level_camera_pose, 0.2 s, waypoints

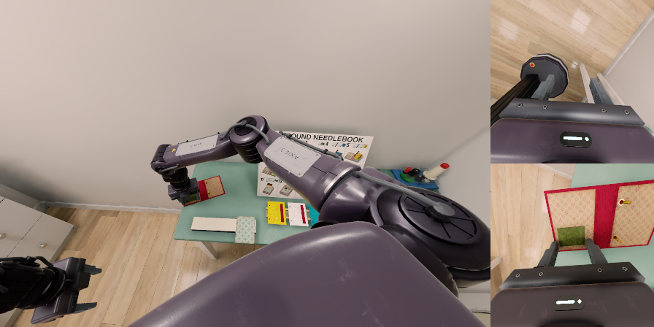R -241 671 324, 0 100 0, 94 0 34, 56. L -419 568 9, 0 100 0, -34 0 94, 70. Base. Head -29 52. Camera 1487, 0 79 62, 100 0 0
R440668331500600500594500534056 L395642252500600500466500594070 B500500500 E500500

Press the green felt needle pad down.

R439667333 E501500
